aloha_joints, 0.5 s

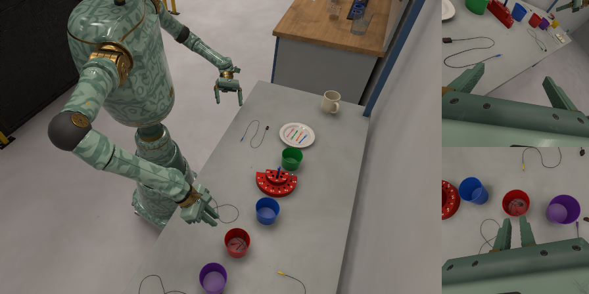R joints -5 101 -39 105 -148 18 65, 376 -559 183, 57 -10 -81, -16 -99 1, 17. L joints 19 41 -47 90 126 -51 129, 393 102 118, 16 -91 -40, -89 -30 34, 110. Torso joints 494. Base. Camera 449 -994 1033, -6 66 -75, 100 7 -2
[0.336, 0.717, -0.820, 1.578, 2.206, -0.886, 2.245, 1.00, -0.095, 1.764, -0.677, 1.837, -2.587, 0.311, 1.141, 0.15, 0.494, 0.000, 0.000, 0.000]

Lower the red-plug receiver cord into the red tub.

[0.336, 0.718, -0.820, 1.579, 2.205, -0.885, 2.247, 1.00, -0.082, 1.773, -0.696, 1.844, -2.591, 0.305, 1.156, 0.15, 0.494, 0.000, 0.000, 0.000]
